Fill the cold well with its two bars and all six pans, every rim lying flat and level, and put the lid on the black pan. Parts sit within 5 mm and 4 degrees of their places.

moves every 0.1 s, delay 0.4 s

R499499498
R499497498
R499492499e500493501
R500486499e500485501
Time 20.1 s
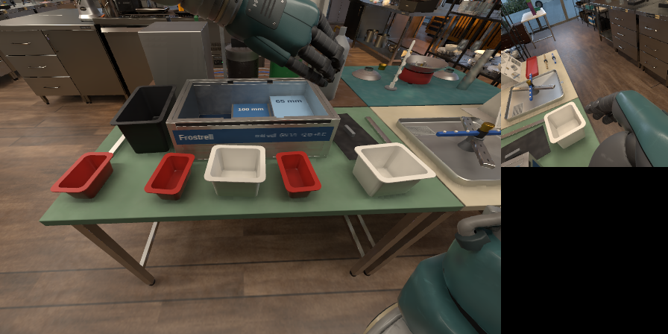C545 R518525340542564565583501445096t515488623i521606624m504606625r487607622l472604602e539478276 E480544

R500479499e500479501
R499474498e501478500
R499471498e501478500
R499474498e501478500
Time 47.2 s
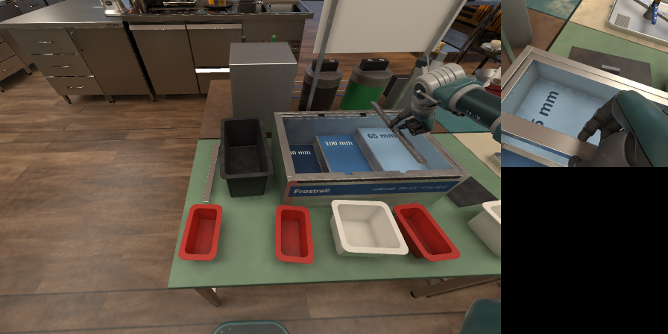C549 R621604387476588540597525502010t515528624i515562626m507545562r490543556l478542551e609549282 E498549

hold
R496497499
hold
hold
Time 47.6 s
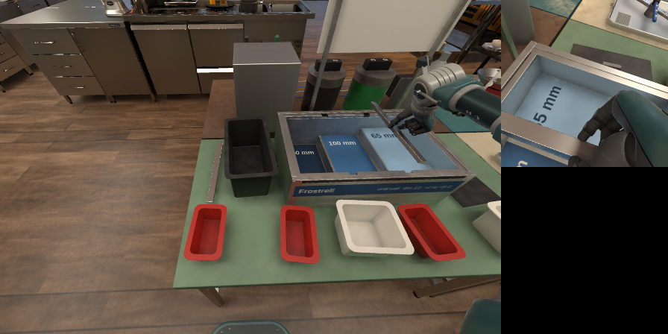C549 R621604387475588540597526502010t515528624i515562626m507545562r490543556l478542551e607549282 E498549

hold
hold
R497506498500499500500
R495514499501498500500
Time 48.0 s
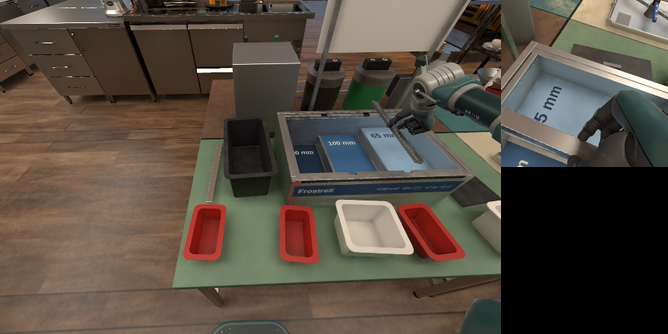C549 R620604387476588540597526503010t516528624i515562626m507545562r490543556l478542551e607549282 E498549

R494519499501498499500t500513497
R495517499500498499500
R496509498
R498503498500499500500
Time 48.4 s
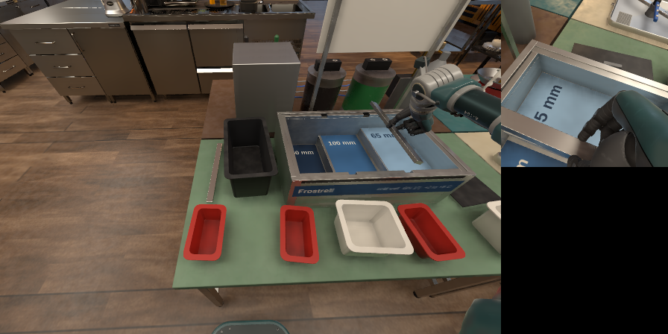C549 R619605387475588540597526503010t516528624i515562626m507545562r490543556l478542551e607549282 E498549

hold
hold
hold
R498498499501501500500
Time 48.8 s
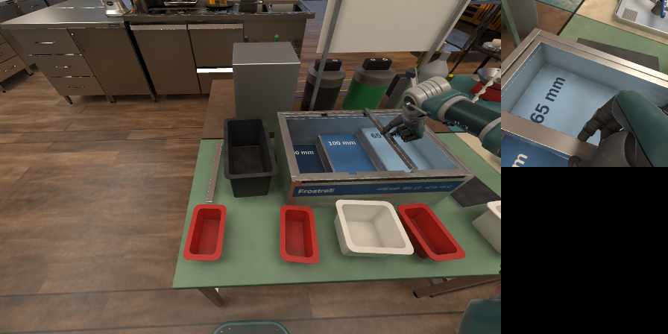C549 R618612387475588540597525506011t515528624i515562626m507545562r490543556l478542551e607551282 E498549

R498499499501502500500
R499501499501503500500
R499504498
R499505498501501500500
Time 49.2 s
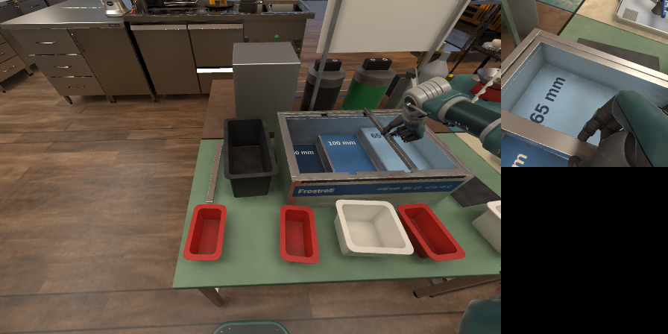C549 R618612387475588540597525506011t515528624i515562626m507545562r490543556l478542551e607551282 E498549

R500504498
R501503499
R502502499
R502501499500500499500
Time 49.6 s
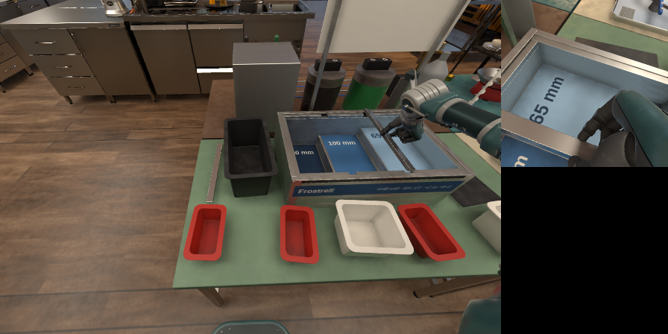C549 R618613387476588541597525503011t515528624i515562626m507545562r490543556l478542551e607552283 E498549

R502500498500500497500
R501499498500500494500
R499499498500500491500
R498500499501500488500
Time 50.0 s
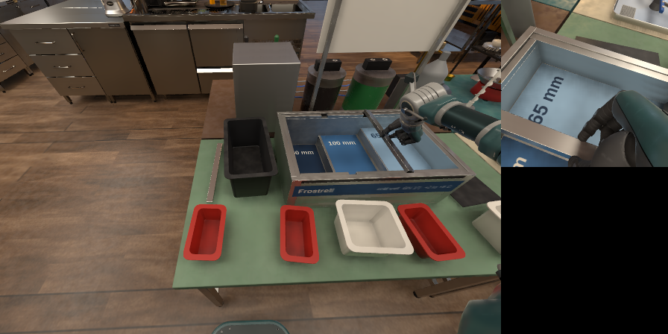C549 R619615387476588542597525503011t515528624i515561626m507545562r490543556l478542551e607553283 E498549

R497500499501500487500
R497500499501500488500
R497501499500500490500
R497502499500501493500
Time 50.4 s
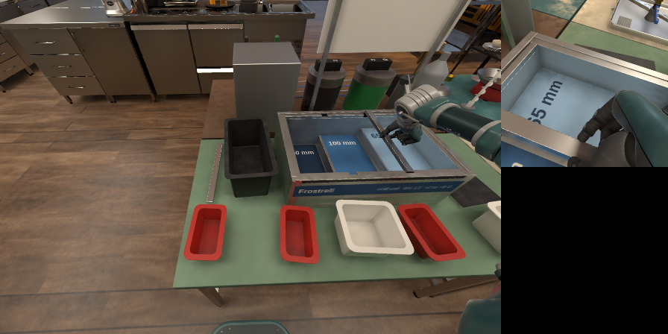C549 R620615387484589542599516503011t515527624i515560626m507545562r490543556l478542551e607552283 E498549

R497504498
R498504498500500499500
hold
R499499499500500500500
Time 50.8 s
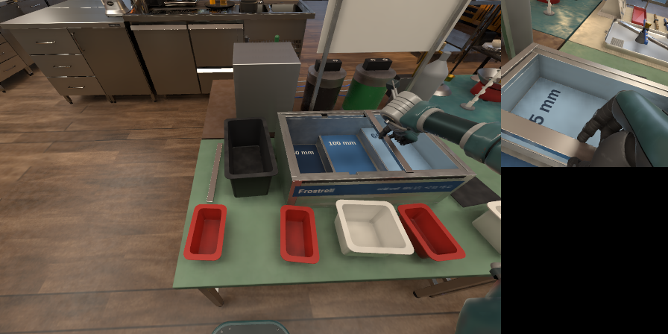C549 R619616388498590543600501503011t515526624i515560626m507545562r490543556l478542551e606552284 E498549

hold
hold
hold
hold
hold
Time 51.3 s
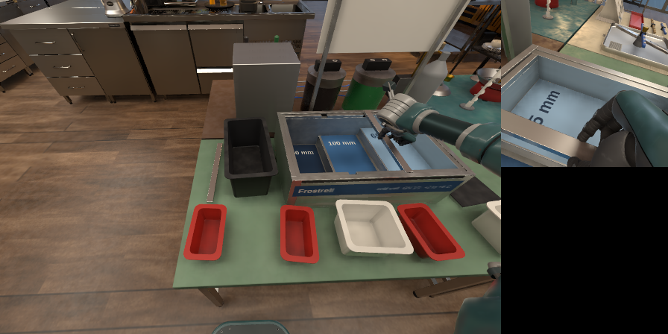C549 R619616388499590543600499503011t516527624i515560626m507545562r490543556l478542551e605553285 E498549

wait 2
R498500498
R497500498
R496500497t501516496
R497500498
R499499498
R500498499
R500498499500500500500
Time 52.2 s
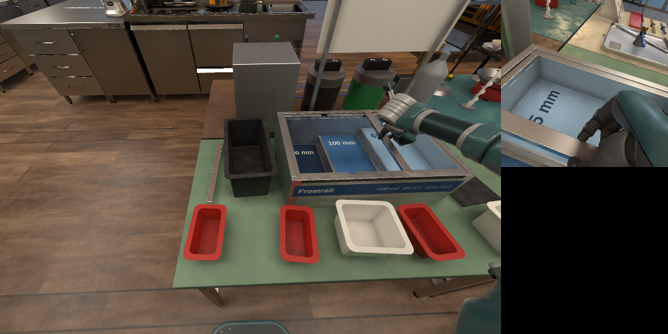C549 R618616387499590543600499503011t515527624i515560626m507545562r490543556l478542551e605552285 E498549

R500499499
hold
Rt501514496
hold
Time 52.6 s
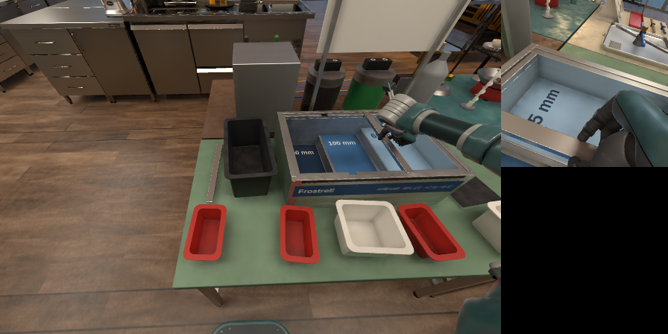C549 R618616387499590543600499503011t515527624i515561626m507545562r490543556l478542551e605552284 E498549

R499498498
hold
R498499498
R497500498
R496501498
R497501498
R498501499
R499501499
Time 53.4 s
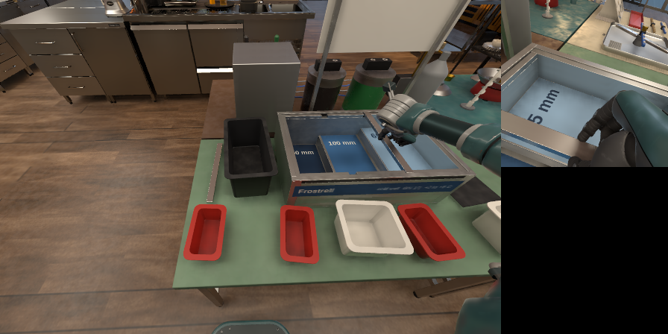C549 R618617387499590543600499503011t515527624i515561626m507545562r490543556l478542551e605553285 E498549

R500500499
hold
hold
Rt501507498i501493498
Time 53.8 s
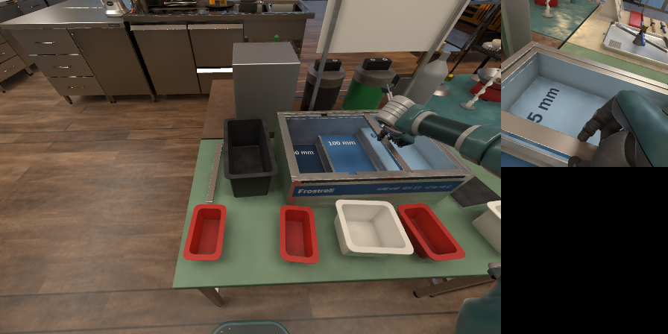C549 R618617387499590543600499503011t515527624i515561626m507545562r490543556l478542551e605553285 E498549

Rt500501500i500500501
R500501499t500499500i500501500
Rt500499500i500502500
Rt500498500i500502499
Rt500498500i499503500
Rt500492500i499510500m500499504r500499504l500499503
Ri500510500
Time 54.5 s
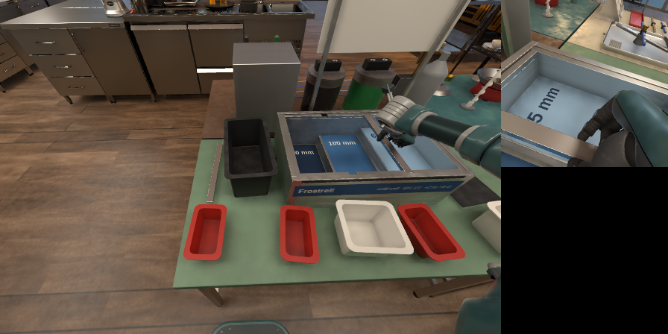C549 R619618387499590543600499503013t515525624i515562626m507545562r490543556l478542551e605553285 E498549

Rt500495500m499499508r500498507l501498506
Rt500501500l500499503
Rm500500506r500501503l500500503
Rm500499503r500500502l500500502
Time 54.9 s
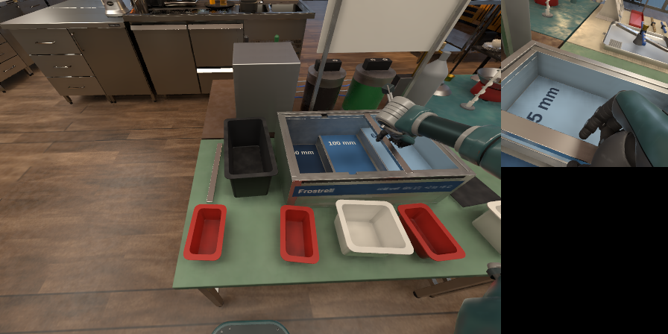C549 R619618387499590543600499503021t515520624i515569626m507544564r490542558l478541552e605553285 E498549

Rm500500502r500500502
Rm500500502
Rl501500501
Rr500499501
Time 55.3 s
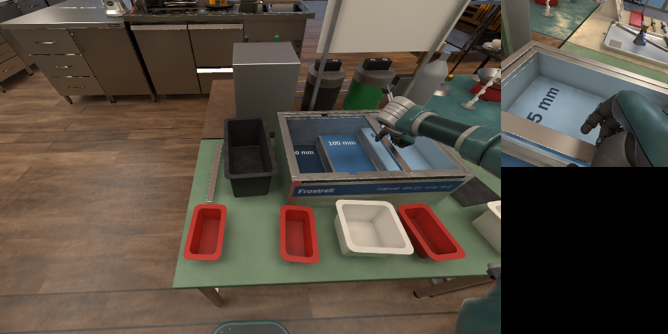C549 R619618387499590543600499503025t515519624i515574626m506543572r490541563l478540557e605553285 E498549

hold
Rl500499501
hold
R499497499t500498500i500502500
R499490499t500492500i500507500
R498481499t500490500i500510500
R493474499
R485472500499501500500
R467479503499502500500
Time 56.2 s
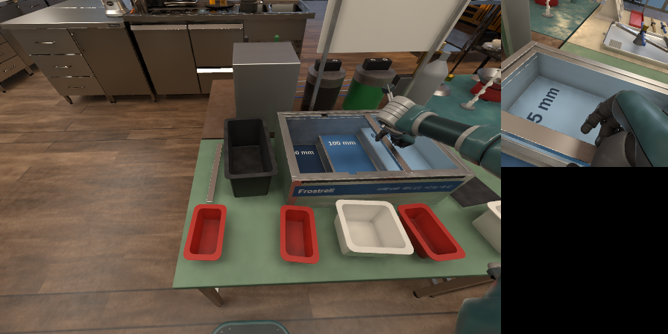C549 R619618387499590543600499503025t515519624i515575626m506543574r490540566l478539560e605553285 E498549

R451489506499503500500
R445496506499503501500
R450498505
R462499503499502500500
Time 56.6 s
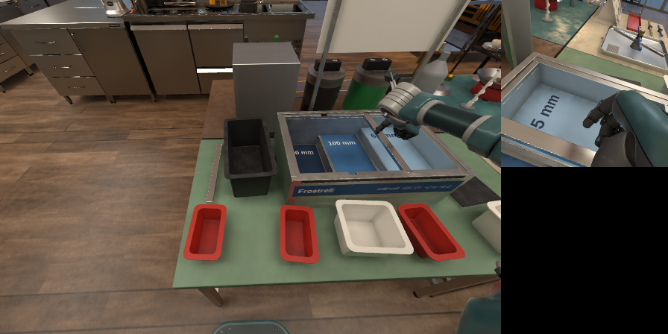C549 R615608387500591542600500502039t515510624i515584626m506543574r490540566l478539560e605550284 E498549

R474499502
R487499500
R495499499
hold
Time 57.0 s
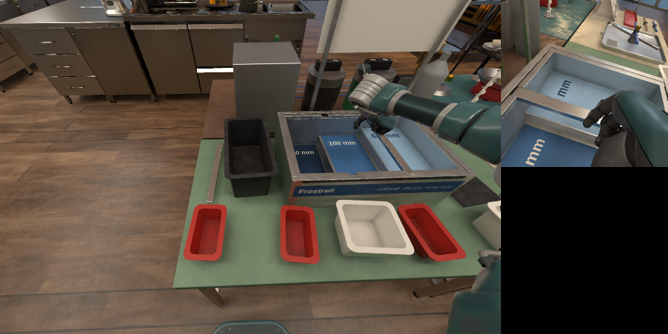C549 R595606389500591541600500499039t515510624i515584626m506543574r490540566l478539560e599548291 E498549

hold
hold
B500502500
B500507500
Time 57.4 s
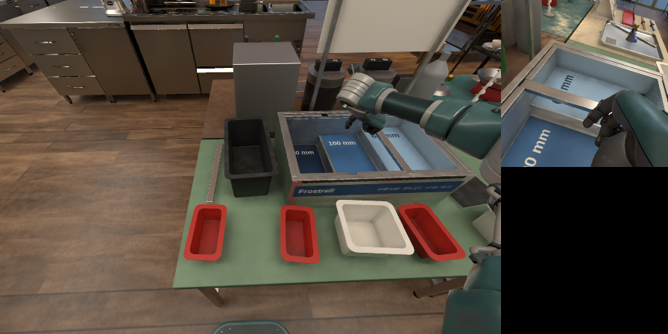C549 R591606390501591541600500498039t515510624i515584626m506543574r490540566l478539560e596548294 E498549

B500516500
R497498499500500500500 B500525500
B500534500
B500542500
B500549500
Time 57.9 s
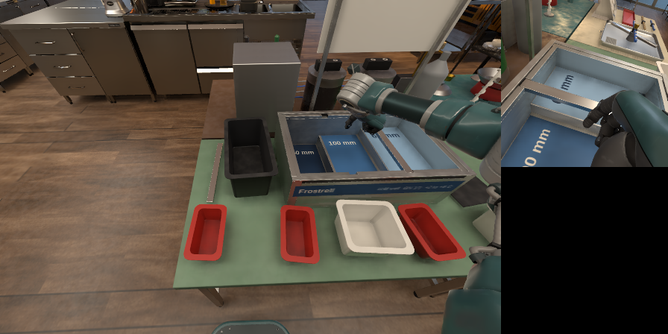C549 R590606390501591541600500498039t515510624i515584626m506543574r490540566l478539560e596548294 E498549

B500555500
B500561500
B500566499
B500570499
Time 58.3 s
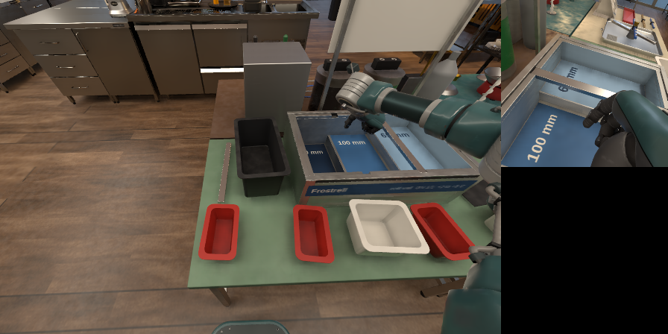C549 R590606390501591540600500498039t515510624i515584626m506543574r490540566l478539560e593548295 E498549

B500573499
B500575500
B500576500
B500577500
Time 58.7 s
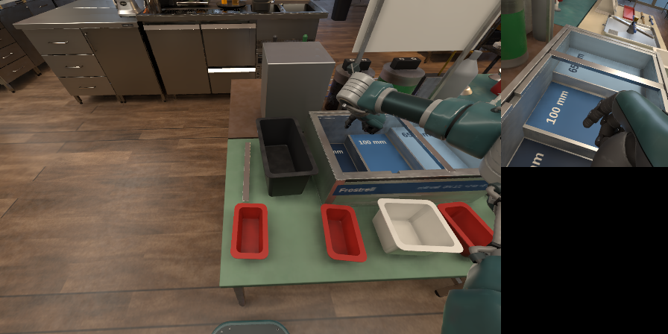C549 R590606390501591540600500498039t515510624i515584626m506543574r490540566l478539560e596548295 E498549

B500576500
B500574500
B500571500
B500567499
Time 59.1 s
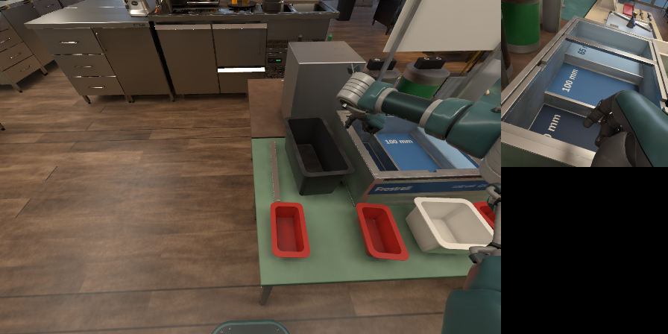C549 R590606390501591540600500498039t515510624i515584626m506543574r490540566l478539560e596548295 E498549

B500562499
B500556500
B500550500
B500543500
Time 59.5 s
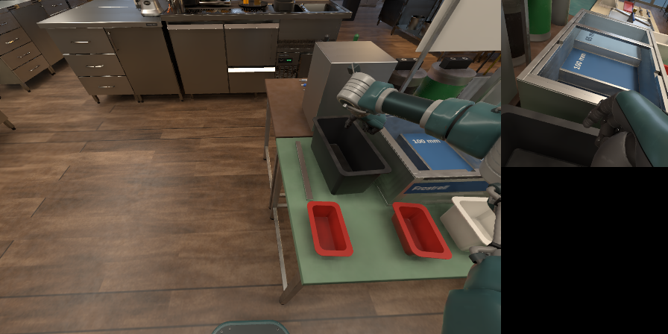C549 R591606390501591540600500498039t515510624i515584626m506543574r490540566l478539560e597548294 E498549

B500535499
B500527500
B500518500
B500510500
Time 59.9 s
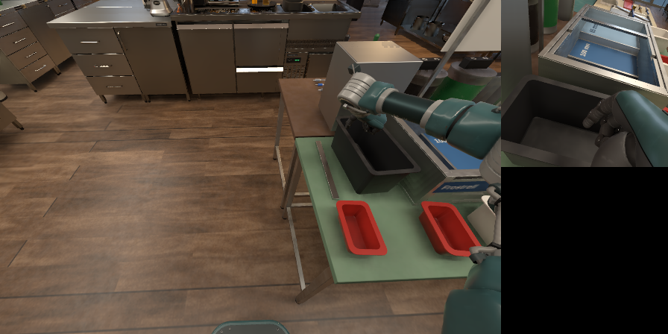C549 R591606390501591540600500498039t515510624i515584626m506543574r490540566l478539560e597548294 E498549

hold
hold
hold
hold
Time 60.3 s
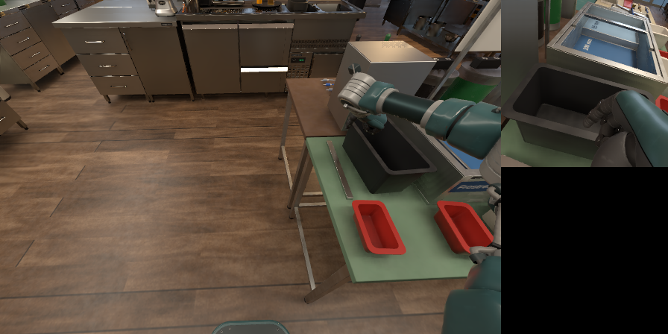C549 R591606390501591540600500498039t515510624i515584626m506543574r490540566l478539560e597548294 E498549

hold
hold
hold
hold
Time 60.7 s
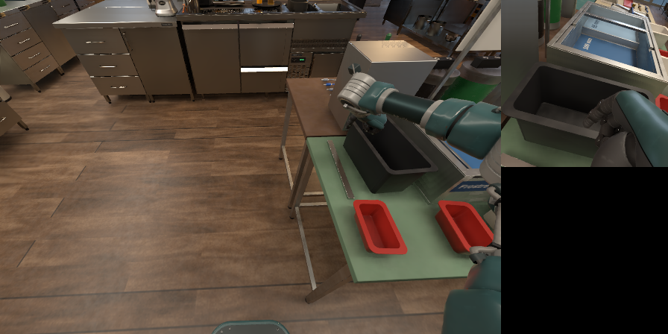C549 R591606390501591540600500498039t515510624i515584626m506543574r490540566l478539560e596548294 E498549

R498507498
R496517498
R494530498
R493540498
R493548498
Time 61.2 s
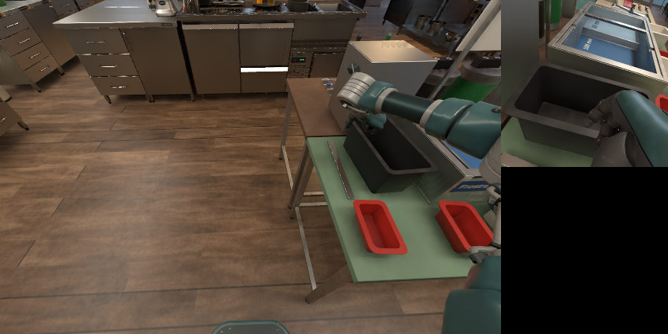C549 R590606390501591541600500498039t515510624i515584626m506543574r490540566l478539560e596548295 E498549

R493552498500499499500
R495553498
R496553498
R498549498501500500500
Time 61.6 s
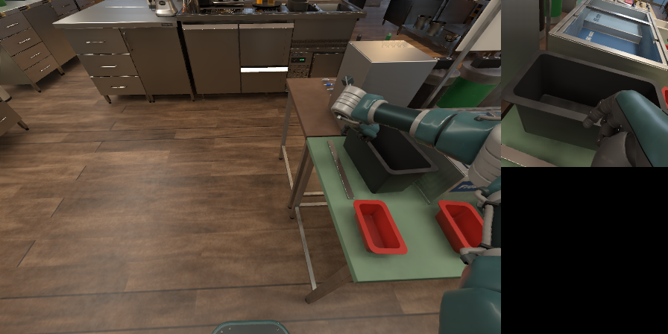C549 R589617390501592540600500498039t515510624i515584626m506543574r490540566l478539560e595553296 E498549

R498543498
R499531498
R499521499
R500509499
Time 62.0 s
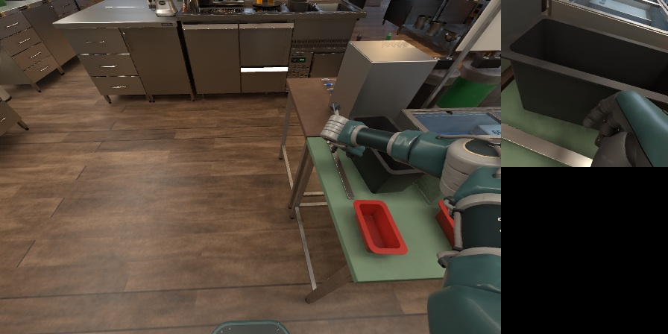C549 R587639389501592540600500498039t515510624i515584626m506543574r490540566l478539560e591563299 E498549

R499503499
hold
hold
R499500499
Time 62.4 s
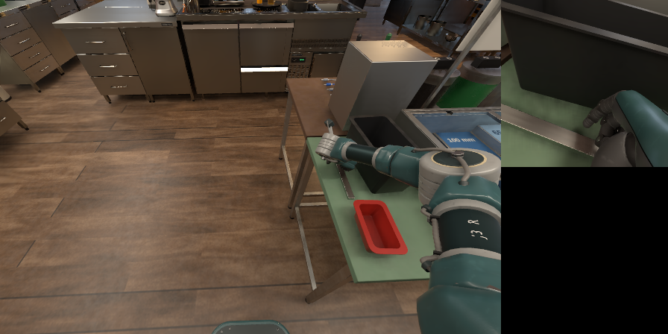C549 R587653389501591541600500498039t515510624i515584626m506543574r490540566l478539560e587570301 E498549

R500502499
R500504499
R500504498
R499504498
R499504498
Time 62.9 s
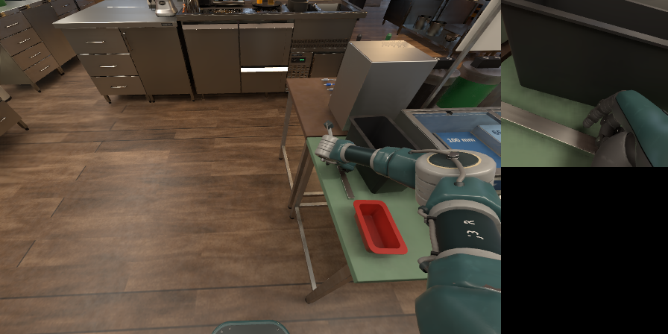C549 R587654390501591541600500498039t515510624i515584626m506543574r490540566l478539560e586571301 E498549

R499505499
R499505499
R499505499
R499499499
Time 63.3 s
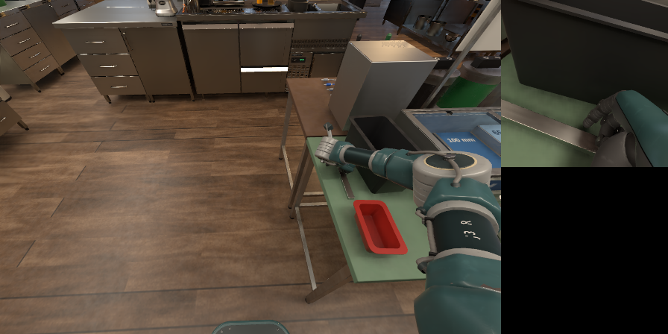C549 R587656389501591541600500498039t515510624i515584626m506543574r490540566l478539560e586572301 E498549

hold
Rt499499500
hold
hold
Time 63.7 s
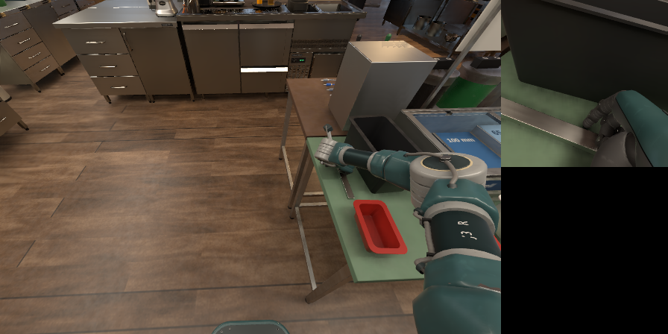C549 R587658390500591541600500498039t516510624i515584626m506543574r490540566l478539560e585573302 E498549

hold
Rt500505500i500497500
R499498499
Ri500497500
Rt500504500i500496500
hold
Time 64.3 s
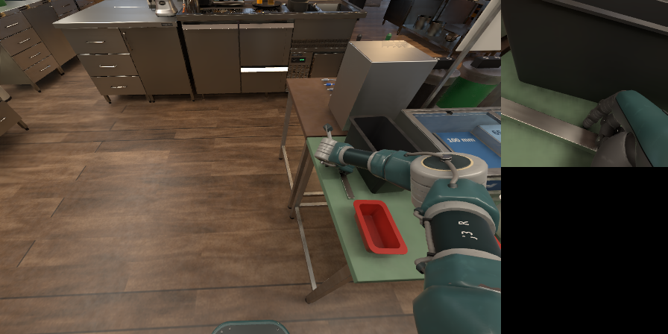C549 R587657389501591541600500498040t516509624i515584626m506543574r490540566l478539560e585573301 E498549

Rt500503500i500495500
Rt500503500i500495500
Rt500504500i500500499
Rt500504500
